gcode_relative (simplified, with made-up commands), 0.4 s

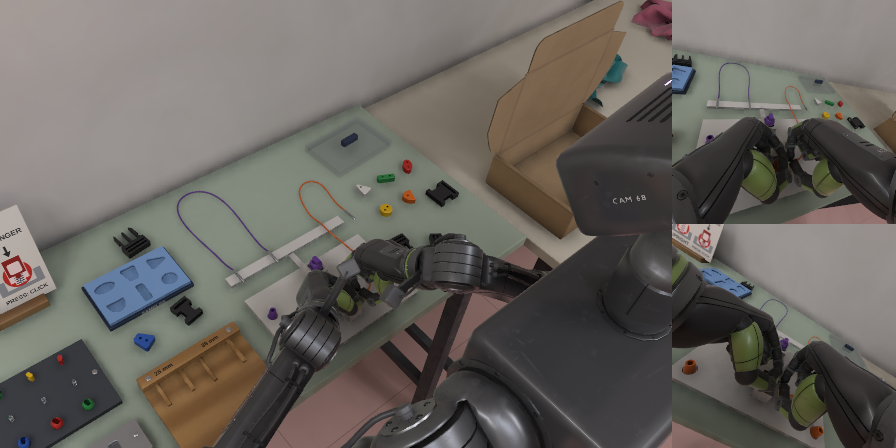R 379 -22 37, 16 15 -98, 99 0 16, 0, tips 16 37 106, 19 52 107, 7 46 62, -10 43 56, -22 42 51. L 375 -7 52, -10 -79 -60, -99 0 16, 0, tips 17 -41 105, 19 -50 107, 7 -45 63, -10 -43 56, -22 -42 51. Base. Camera -50 461 901, 48 -47 -74, -63 -77 8

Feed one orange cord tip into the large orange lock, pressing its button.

T1 G91 G1 X0.5 Y-0.5 Z0.7 A0.0 B0.0 C0.0 S0.2
T2 G91 G1 X0.9 Y0.0 Z1.9
